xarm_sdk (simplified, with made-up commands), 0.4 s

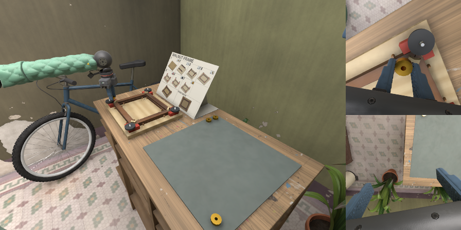R 677 -417 483, 0 0 -100, 0 100 0, 110. L 721 500 96, 0 -1 -100, 84 54 0, 28. Base. Camera 284 -330 519, 64 55 -54, 64 -77 -3
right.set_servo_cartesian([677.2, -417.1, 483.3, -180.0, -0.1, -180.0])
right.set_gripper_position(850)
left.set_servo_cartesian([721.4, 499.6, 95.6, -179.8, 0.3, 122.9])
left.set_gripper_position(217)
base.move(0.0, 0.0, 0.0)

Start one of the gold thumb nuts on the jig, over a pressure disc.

right.set_servo_cartesian([677.4, -416.5, 483.3, -180.0, -0.1, -180.0])
left.set_servo_cartesian([720.9, 547.2, 88.1, -179.8, -0.2, 129.9])
left.set_gripper_position(0)
